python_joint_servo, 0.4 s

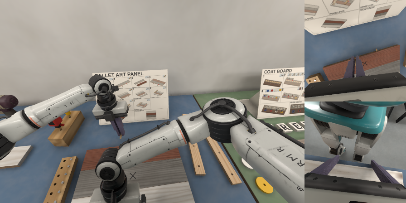R joints 80 -10 -113 91 108 -68 87, 178 92 19, -45 -6 -89, -12 99 0, 128. L joints 66 32 -68 86 -103 93 50, 503 147 91, -5 -13 -99, 2 -99 13, 6. Torso joints 377. Base. Head 0 40. Camera 155 0 575, 77 0 -64, 0 -100 0
right.servo_j([1.395, -0.180, -1.976, 1.581, 1.883, -1.185, 1.520])
right.gripper.move(0.128)
left.servo_j([1.158, 0.562, -1.186, 1.492, -1.806, 1.627, 0.868])
left.gripper.move(0.006)
torso.move(0.377)
base.move(0.000, 0.000, 0.000)
head.move(-0.001, 0.699)

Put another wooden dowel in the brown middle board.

left.servo_j([1.187, 0.385, -1.259, 1.256, -1.850, 1.684, 0.938])
left.gripper.move(0.000)
head.move(-0.002, 0.699)
